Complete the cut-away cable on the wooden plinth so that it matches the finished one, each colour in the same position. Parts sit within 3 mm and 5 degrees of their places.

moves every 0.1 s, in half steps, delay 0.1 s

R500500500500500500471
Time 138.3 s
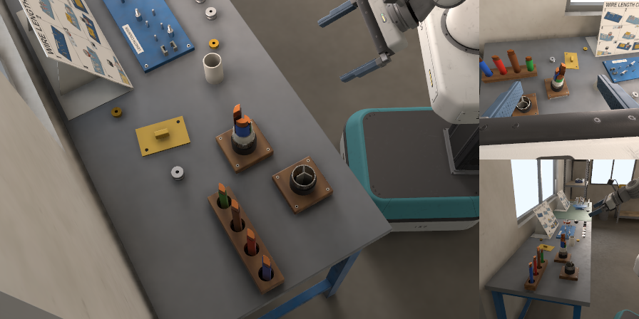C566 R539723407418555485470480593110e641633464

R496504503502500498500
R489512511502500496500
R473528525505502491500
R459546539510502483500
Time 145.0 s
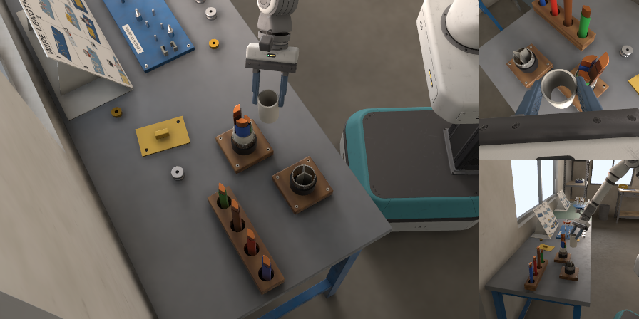C566 R512774403494574433401502511048e570656449

R562488405498470502500
R560490407496472502500
R555496412496474502500
R548504421498476502500
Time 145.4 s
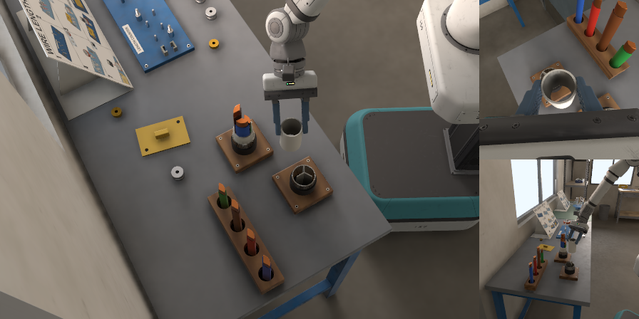C566 R523772385506573432400501493048e573655441

R536518440498482502500
R525528461498488502500
R512528481
R505522493
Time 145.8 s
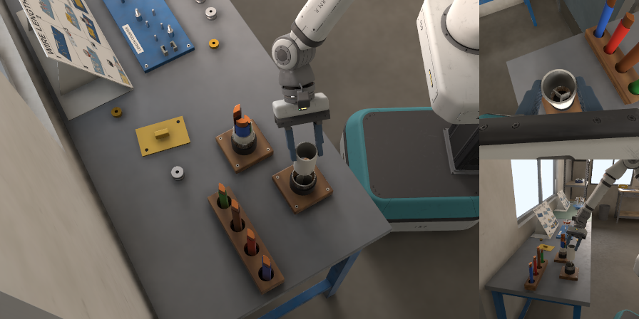C566 R530777374513572432402499481048e571658433

R500512498
hold
hold
hold
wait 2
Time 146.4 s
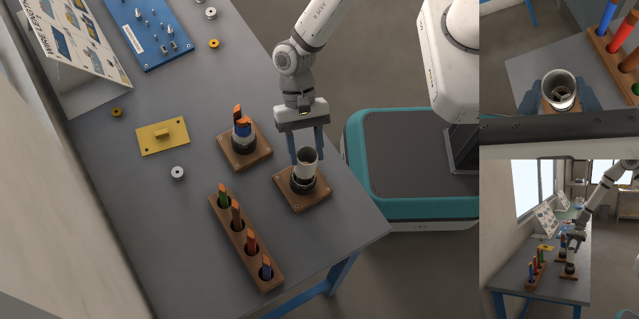C566 R530779374513572432402499481048e570659432

R500506500
R500512500
R500516500
R500518500
R500522500
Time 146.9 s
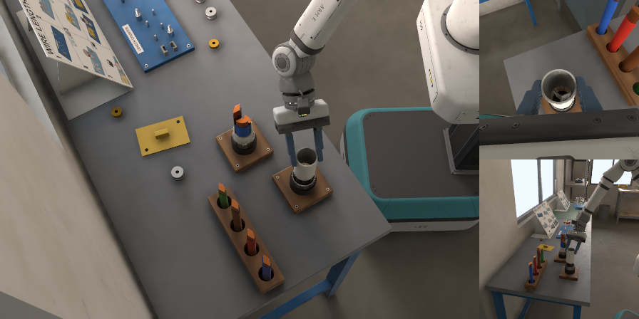C566 R530781373513572432402499481048e569661432

R500528500
R500534500
R500542502
R500548502
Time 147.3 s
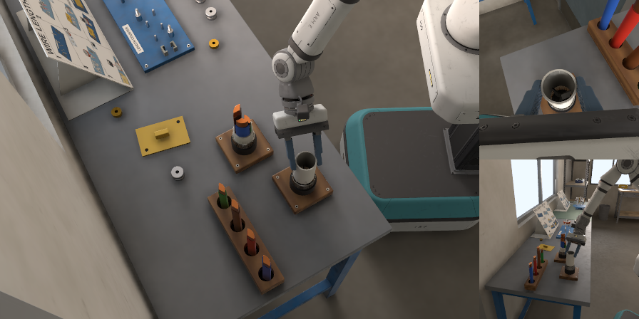C566 R530788373513572432402499481048e564666430

R500550502
R500540502
R500528502
R500516502
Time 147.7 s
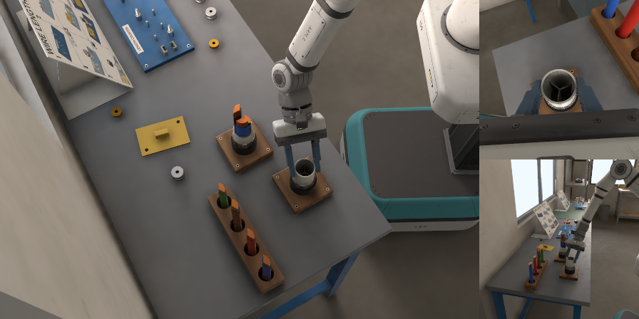C566 R530796373513572432402500481048e560671428

R500510502
R500506502
hold
hold
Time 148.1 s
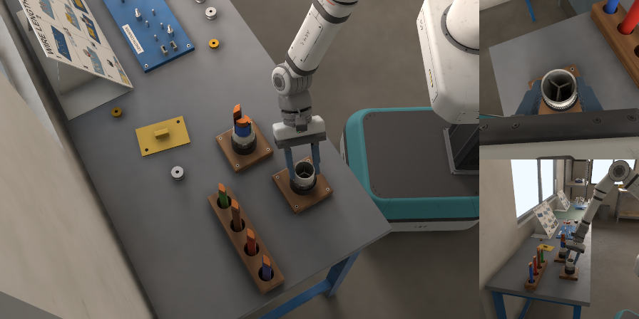C566 R530798373513572432402499481048e559673428

R500502502502500500511
hold
hold
R500502502500500500500
hold
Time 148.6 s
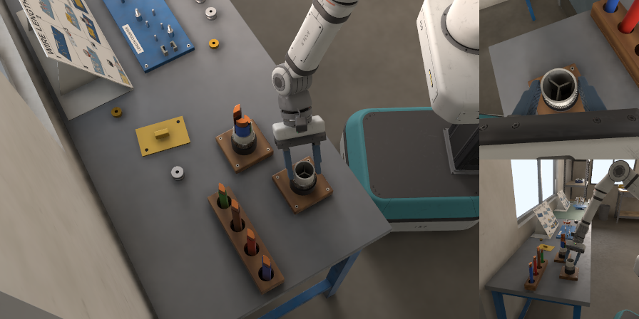C566 R530799374513573432402500481058e559673428

hold
R500492498
R500480498
R500462500
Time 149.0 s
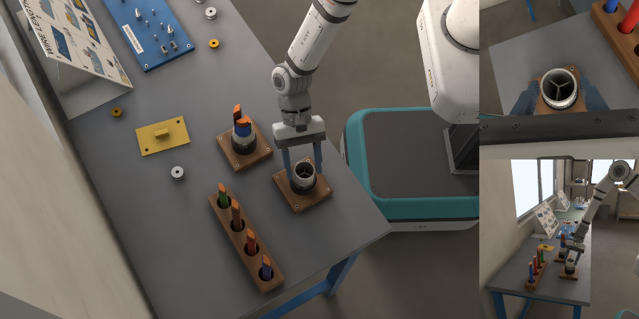C566 R530798373513572432402500481059e559673428

R496446500
R478442495500502498500
R453452490498504498500
R421464484498508500500
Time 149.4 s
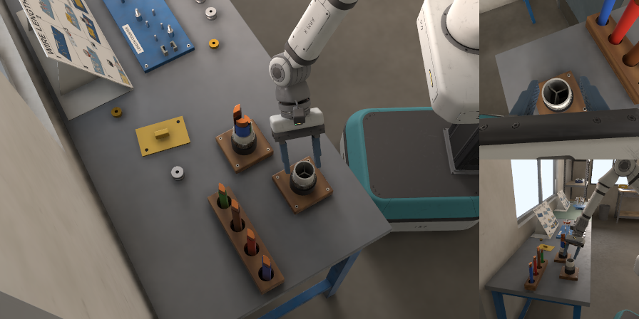C566 R527788373513572432402500482059e564667430

R399472482500512500500
R388476478500514500500
R386480478498514500500
R386484478498514500500
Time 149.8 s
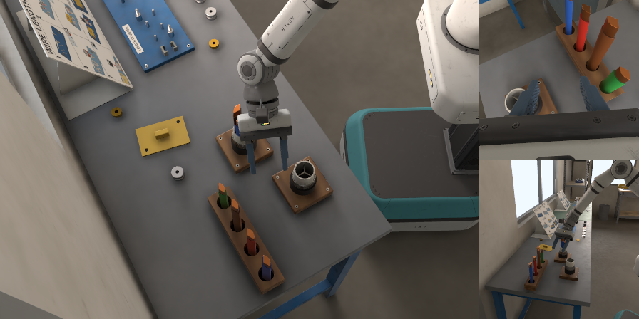C566 R506782369507572431401500490059e561670430

R392486479498516500500
R410498479500514502500
R436514478500510502500
R465530476500506502500
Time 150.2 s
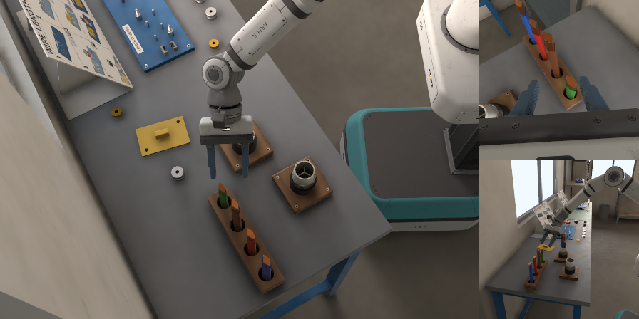C566 R485780365501572430400500499059e554679429

R487542476
R498542482
R500532486
R501518492
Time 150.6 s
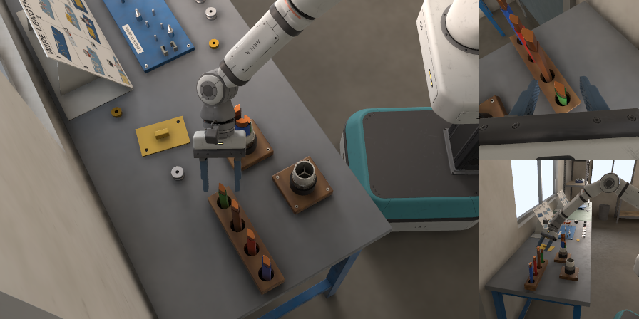C566 R482788361499571430400500501059e550687426

R500508496
hold
hold
hold
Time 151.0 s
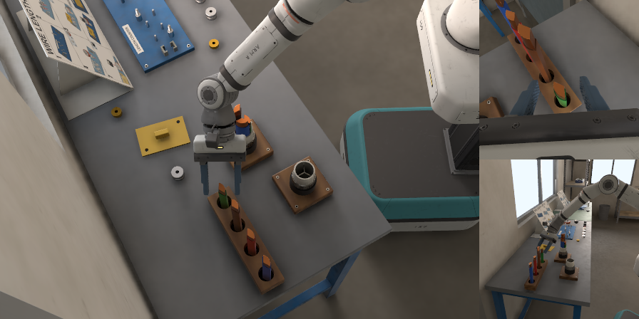C566 R482790360499571430400500501059e549689425

R502498500500500500460
R502498500500500500460
R500498500500500500460
R500500500
R500500500500500500460
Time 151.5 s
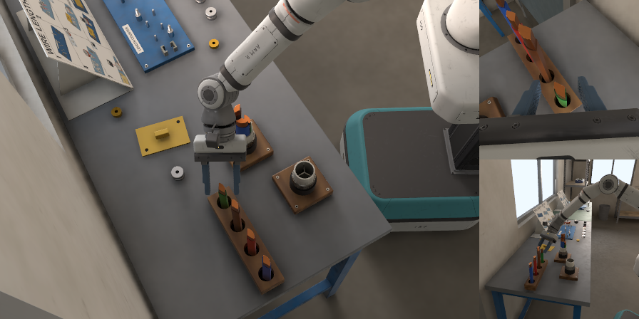C566 R482790360499571430400500501045e549689425

R500500500500500500460
hold
hold
hold
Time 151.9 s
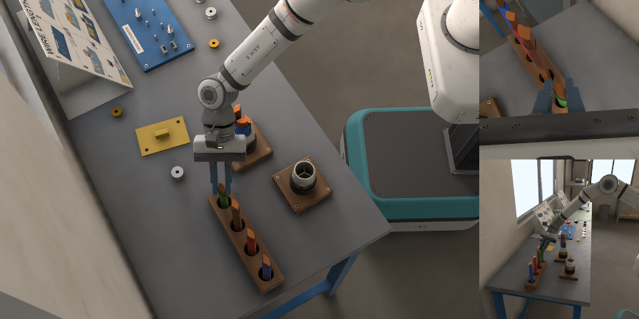C566 R482790360499571430400500501015e549689425

hold
R502494500
R502484500
R500466500
R500444500
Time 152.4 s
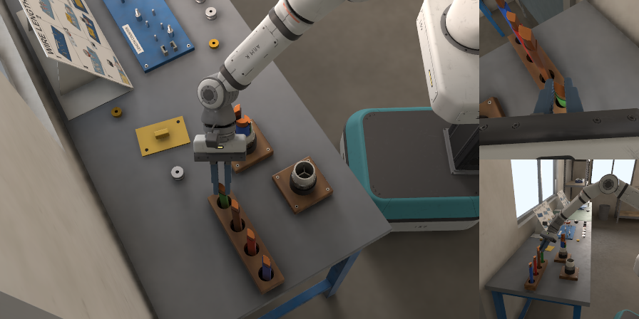C566 R482789360499572430400500501015e550688426

R506432503
R519434506
R541442511498498498500
R566448518
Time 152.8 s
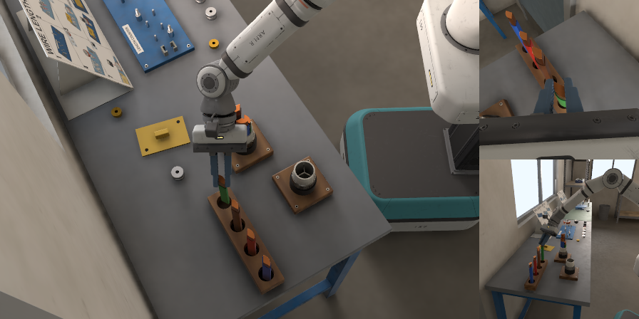C566 R485776361499572430400500501015e556677428

R586454524
R599456530500498500500
R605458531
R607462533
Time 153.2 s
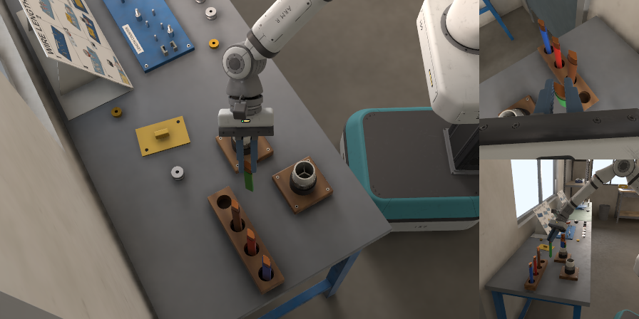C566 R500768365500571430400500500015e565665431

R605468531500500500500
R601474530500502500500
R587486527
R570498523500502500500
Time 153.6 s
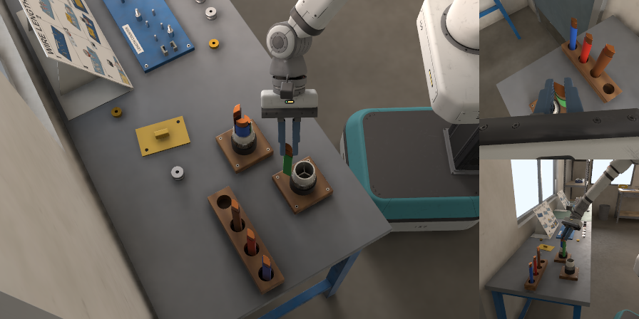C566 R524761372499571430400500501015e583649436

R545512513
R523518507
R508518503
hold
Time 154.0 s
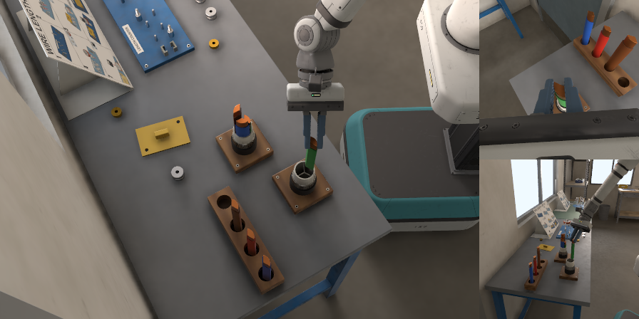C566 R532763374499571430400500502015e585648437

hold
hold
hold
R498504500
